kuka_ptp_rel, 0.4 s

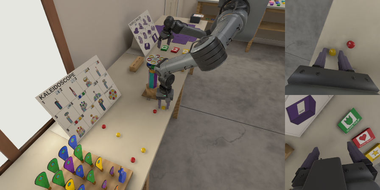R joints 9 10 -20 108 17 -107 38, 479 -205 93, 16 -10 -98, -56 -83 -1, 94. L joints 83 83 -125 117 -51 -19 43, 275 430 22, 0 0 -100, 97 26 0, 38. Torso joints 467. Base. Camera 105 1159 778, 29 -68 -67, -92 -38 -1

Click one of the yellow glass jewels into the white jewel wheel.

L: PTP_REL {A1 -0.46, A2 -0.41, A3 -0.19, A4 -0.41, A5 0.71, A6 -0.07, A7 -0.12}
L: GRIP(0.4)
